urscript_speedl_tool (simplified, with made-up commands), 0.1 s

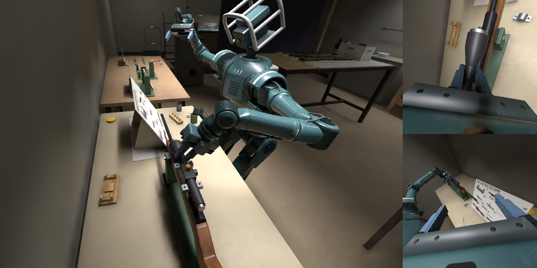R -114 158 1126, -16 36 -92, -98 8 21, 110. L -35 415 486, -56 82 7, 80 53 28, 25. Base. Camera 629, 4 55 83, 100 -7 0

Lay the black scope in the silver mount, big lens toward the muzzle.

right: speedl(in_tool([0.000, 0.000, 0.000, 0.00, 0.00, 0.00]), a=5)
right: rq_move(0)
left: speedl(in_tool([0.000, 0.000, 0.000, 0.00, 0.00, 0.00]), a=5)
left: rq_move(162)
set_base([0.000, 0.000, 0.00])
